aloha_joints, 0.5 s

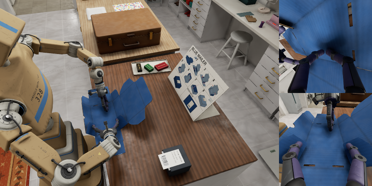R joints 59 49 -85 86 -33 36 127, 385 -141 903, -2 90 -44, 100 2 0, 125, tips 0 -74 145, 0 68 147. L joints 65 15 -77 83 -59 -11 40, 407 -20 880, 7 -56 -82, 27 80 -53, 2, tips 0 9 145, 0 -11 147. Torso joints 537. Base. Camera 395 -787 1865, 19 64 -75, 96 -28 1
[1.137, 0.258, -1.340, 1.442, -1.032, -0.197, 0.700, 0.02, 0.000, 0.009, 0.145, 0.000, -0.011, 0.147, 1.032, 0.860, -1.488, 1.496, -0.582, 0.635, 2.220, 0.99, 0.000, -0.074, 0.145, 0.000, 0.068, 0.147, 0.537, 0.000, 0.000, 0.000]

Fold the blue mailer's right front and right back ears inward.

[1.126, 0.256, -1.351, 1.431, -1.023, -0.203, 0.684, 0.21, 0.000, 0.032, 0.152, 0.000, -0.011, 0.147, 1.013, 0.831, -1.481, 1.507, -0.572, 0.579, 2.239, 1.00, 0.000, -0.082, 0.142, 0.000, 0.080, 0.143, 0.537, 0.000, 0.000, 0.000]
